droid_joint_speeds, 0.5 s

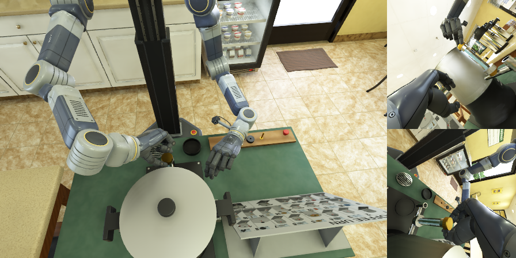R joints 2 76 -64 37 107 -96 -136, 543 54 286, 17 48 -86, -94 34 0, 18, tips 15 23 125, 15 69 126, 6 43 74, -10 40 66, -21 39 60. L joints 70 16 -61 77 107 -49 -107, 566 193 187, 69 -39 -61, -41 48 -78, 35, tips 15 -21 124, 24 -71 126, 7 -72 125, -10 -40 66, -21 -39 60. Torso joints 649. Base. Camera 830 113 807, -59 4 -81, 10 100 -2

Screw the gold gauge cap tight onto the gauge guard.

[0.11, -0.04, -0.06, 0.19, 0.03, 0.15, 0.19, 0.99, 0.001, 0.023, -0.005, 0.003, -0.019, -0.005, 0.000, 0.000, -0.009, 0.000, -0.001, -0.009, 0.001, 0.000, -0.007, 0.00, 0.00, 0.00, 0.00, 0.00, 0.00, -0.01, 0.63, 0.000, 0.000, 0.000, 0.000, 0.000, 0.000, 0.000, 0.000, 0.000, 0.000, 0.000, 0.000, 0.000, 0.000, 0.000, 0.002, 0.000, 0.000, 0.000]
